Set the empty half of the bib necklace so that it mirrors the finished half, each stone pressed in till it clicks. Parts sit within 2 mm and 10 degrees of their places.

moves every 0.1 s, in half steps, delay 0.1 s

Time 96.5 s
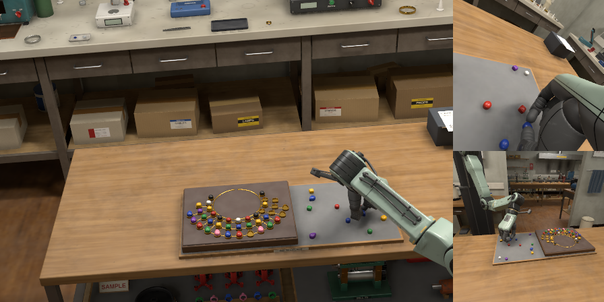C534 R572799607500600500559500580001t522540629i525569630m508552583r486549574e616763522

R459490505500442500500m500500496r500501497
R459490505500440500500t501506497i501495498m500500496r500501497
R461492504500440503500t501507497i501494497m500501497r500501497
R461492504500442503500t501508496i501493496m500501498
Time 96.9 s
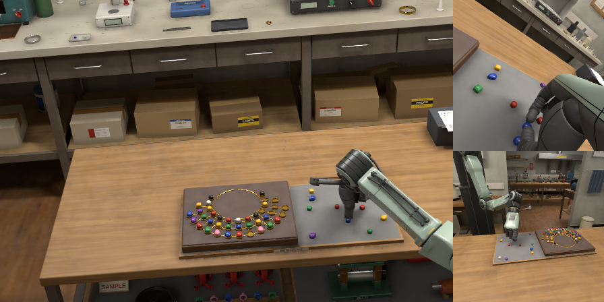C534 R563797608501600500519500598001t522541629i525569631m508552578r486550570e619765520

R461492506502442501500t501509496i501492496r500501498
R461492506502442501500t501510496m500501499r500501498
R459492505499442502500r500501499
R459492505499442502500i501491495
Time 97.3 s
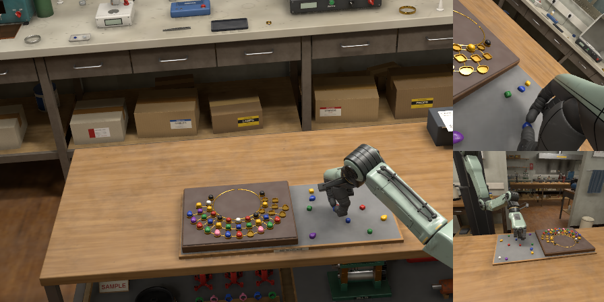C534 R554796609501600500475500597001t522541629i525569631m508554576r486551567e621765520

R459492505500440503500
R461494506500440503500
R459492505499442502500
R459494505499442502500
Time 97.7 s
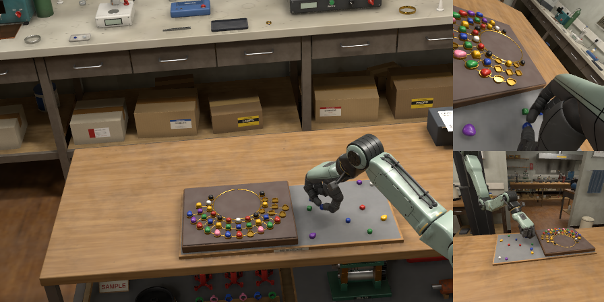C534 R545794610501600501435500576001t522541629i524569631m508554576r486551567e619763525

R459494505499440502500
R461494506499442502500
R461492506499442502500
R461494506499442502500
